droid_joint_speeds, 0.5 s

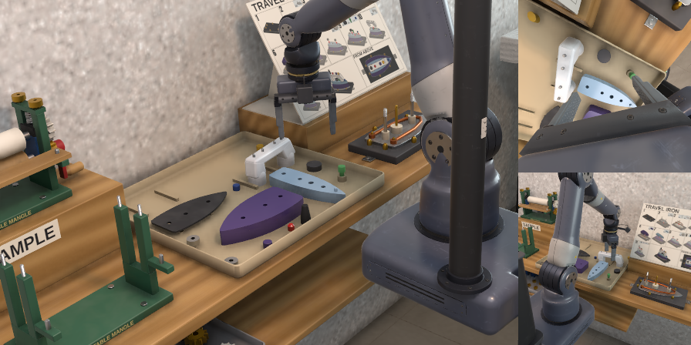R joints 0 25 98 -1 58 44, 451 -2 121, 0 -1 -100, -69 -73 1, 98. Torso joints 512. Base. Camera -758 1189 850, 68 -59 -44, -68 -73 -8

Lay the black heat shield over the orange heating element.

[-0.54, 0.21, -0.25, 0.00, 0.04, 1.15, 0.11, 0.000, 0.000, 0.000, 0.000]
